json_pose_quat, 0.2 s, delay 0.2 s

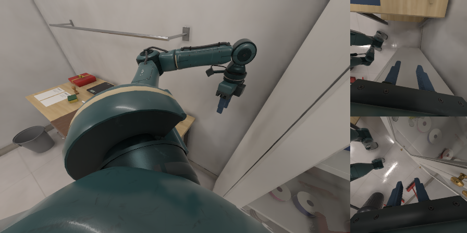R 394 -147 1061, 14 0 -99, 99 1 14, 30. L 390 361 1060, -1 1 -100, 91 42 0, 40. Base. Head 68 42. Camera 61 77 1358, 28 69 -67, 93 -38 0
{"right": {"position": [0.394, -0.147, 1.061], "rotation": [0.047, 0.702, 0.709, 0.050], "gripper": 0.030}, "left": {"position": [0.390, 0.361, 1.060], "rotation": [0.005, -0.538, -0.843, -0.001], "gripper": 0.040}, "base": [0.000, 0.000, 0.000], "head": [1.186, 0.734]}

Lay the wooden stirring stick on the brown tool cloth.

{"right": {"position": [0.393, -0.147, 1.061], "rotation": [0.048, 0.702, 0.709, 0.051]}, "left": {"position": [0.383, 0.403, 1.019], "rotation": [0.013, -0.517, -0.856, -0.006]}}
